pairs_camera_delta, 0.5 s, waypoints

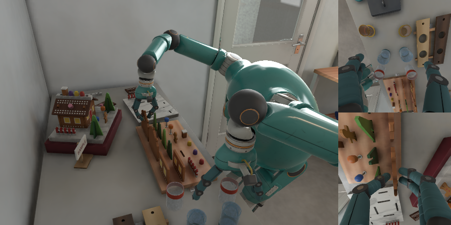R -105 14 1063, -8 87 49, -94 10 -32, 17, tips 0 -18 145, 12 17 147, -12 17 147. L 139 193 583, -4 86 51, -99 2 -10, 126, tips 0 75 145, 12 -74 147, -12 -74 147. Base. Camera 652, 3 -86 -51

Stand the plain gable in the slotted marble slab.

R: position x=+1 y=+1 z=+1 rotation rx=-0.1 ry=+0.0 rz=+0.0 grip=-9 thumb thumb_x=+0 thumb_y=+4 thumb_z=+0 index index_x=+0 index_y=-5 index_z=+0 middle middle_x=+0 middle_y=-4 middle_z=+0 | L: position x=+0 y=+0 z=+0 | base forward=+0 left=+0 turn_left=+0.0
